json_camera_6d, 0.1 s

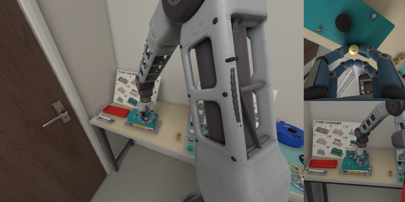R -33 119 631, 0 84 55, 99 -8 12, 20, tips 19 -19 146, 18 17 147, -18 6 143, -18 -7 143. Base. Head -18 33. Camera 541, 0 -84 -54
{"arm": {"position": [-0.033, 0.119, 0.631], "rotation": [-0.151, -0.539, 0.829, 0.989, -0.085, 0.125], "gripper": 0.020, "thumb": [0.019, -0.019, 0.146], "index": [0.018, 0.017, 0.147], "middle": [-0.018, 0.006, 0.143], "ring": [-0.018, -0.007, 0.143]}, "base": [0.000, 0.000, 0.000], "head": [-0.319, 0.574]}

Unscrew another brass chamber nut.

{"arm": {"position": [-0.025, 0.117, 0.633], "rotation": [-0.617, -0.430, 0.659, 0.787, -0.337, 0.517], "gripper": 0.004, "thumb": [0.018, -0.006, 0.141], "index": [0.018, -0.001, 0.138], "middle": [-0.018, -0.002, 0.139], "ring": [-0.018, 0.000, 0.139]}, "base": [0.000, 0.000, 0.000], "head": [-0.316, 0.574]}
